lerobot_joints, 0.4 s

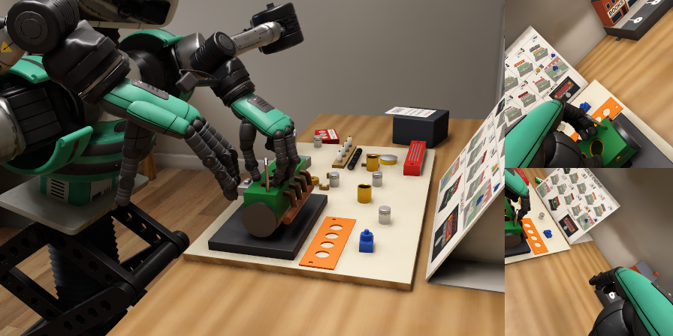R joints 122 93 -76 107 107 -83 -12, 459 -398 1028, 0 1 -100, 87 50 1, 96, tips 15 -12 123, 21 106 124, 4 106 125, -13 107 122, -28 104 102. L joints 122 16 -91 112 70 -86 88, 455 -89 930, -1 0 -100, -99 17 1, 26, tips 15 -26 124, 24 -66 125, 6 -67 126, -10 -43 56, -22 -42 51. Torso joints 142. Base. Camera 759 -907 1256, -35 87 -34, 93 36 -6
{"right_j1.pos": 122.0, "right_j2.pos": 93.4, "right_j3.pos": -76.1, "right_j4.pos": 107.2, "right_j5.pos": 107.4, "right_j6.pos": -82.9, "right_j7.pos": -12.0, "right_grip.pos": 100, "right_thumb_x.pos": 15.0, "right_thumb_y.pos": -12.0, "right_thumb_z.pos": 123.1, "right_index_x.pos": 21.1, "right_index_y.pos": 105.6, "right_index_z.pos": 124.2, "right_middle_x.pos": 4.0, "right_middle_y.pos": 106.3, "right_middle_z.pos": 125.3, "right_ring_x.pos": -12.5, "right_ring_y.pos": 106.7, "right_ring_z.pos": 121.6, "right_little_x.pos": -28.1, "right_little_y.pos": 104.4, "right_little_z.pos": 102.2, "left_j1.pos": 122.4, "left_j2.pos": 15.8, "left_j3.pos": -90.8, "left_j4.pos": 112.2, "left_j5.pos": 70.3, "left_j6.pos": -85.8, "left_j7.pos": 88.3, "left_grip.pos": 27, "left_thumb_x.pos": 14.6, "left_thumb_y.pos": -25.5, "left_thumb_z.pos": 124.4, "left_index_x.pos": 24.3, "left_index_y.pos": -65.8, "left_index_z.pos": 125.2, "left_middle_x.pos": 6.5, "left_middle_y.pos": -67.2, "left_middle_z.pos": 125.5, "left_ring_x.pos": -10.1, "left_ring_y.pos": -43.0, "left_ring_z.pos": 55.9, "left_little_x.pos": -21.9, "left_little_y.pos": -41.8, "left_little_z.pos": 50.8, "t1.pos": 142.1, "forward.pos": 0.0, "left.pos": 0.0, "turn_left.pos": 0.0}

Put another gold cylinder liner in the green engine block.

{"right_j1.pos": 121.8, "right_j2.pos": 93.3, "right_j3.pos": -76.2, "right_j4.pos": 107.2, "right_j5.pos": 107.3, "right_j6.pos": -82.8, "right_j7.pos": -12.0, "right_grip.pos": 100, "right_thumb_x.pos": 14.9, "right_thumb_y.pos": -12.0, "right_thumb_z.pos": 123.1, "right_index_x.pos": 21.1, "right_index_y.pos": 105.6, "right_index_z.pos": 124.2, "right_middle_x.pos": 3.9, "right_middle_y.pos": 106.3, "right_middle_z.pos": 125.3, "right_ring_x.pos": -12.6, "right_ring_y.pos": 106.7, "right_ring_z.pos": 121.6, "right_little_x.pos": -28.2, "right_little_y.pos": 104.3, "right_little_z.pos": 102.2, "left_j1.pos": 123.2, "left_j2.pos": 23.6, "left_j3.pos": -89.2, "left_j4.pos": 112.6, "left_j5.pos": 72.3, "left_j6.pos": -84.7, "left_j7.pos": 80.9, "left_grip.pos": 36, "left_thumb_x.pos": 14.7, "left_thumb_y.pos": -22.1, "left_thumb_z.pos": 124.4, "left_index_x.pos": 24.1, "left_index_y.pos": -71.8, "left_index_z.pos": 125.2, "left_middle_x.pos": 6.5, "left_middle_y.pos": -72.2, "left_middle_z.pos": 125.5, "left_ring_x.pos": -10.0, "left_ring_y.pos": -42.1, "left_ring_z.pos": 62.7, "left_little_x.pos": -22.0, "left_little_y.pos": -39.9, "left_little_z.pos": 56.0, "t1.pos": 143.0, "forward.pos": 0.0, "left.pos": 0.1, "turn_left.pos": 0.0}
